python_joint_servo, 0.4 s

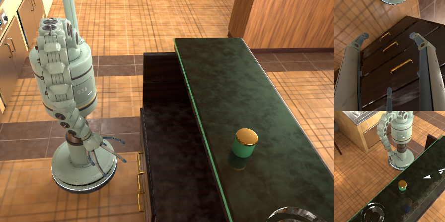R joints 45 28 -6 27 -60 -11 -22, 398 -97 701, 33 34 -88, 62 63 47, 182, tips 0 -100 192, 95 -31 192, 59 82 192, -59 82 191, -95 -31 191. Torso joints 227. Camera 1088 -675 1885, -39 61 -69, 80 60 7
arm.servo_j([0.778, 0.482, -0.097, 0.478, -1.053, -0.197, -0.382])
arm.gripper.move(0.182)
arm.move_thumb(0.000, -0.100, 0.192)
arm.move_index(0.095, -0.031, 0.192)
arm.move_middle(0.059, 0.082, 0.192)
arm.move_ring(-0.059, 0.082, 0.191)
arm.move_little(-0.095, -0.031, 0.191)
torso.move(0.227)

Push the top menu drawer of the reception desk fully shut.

finish()
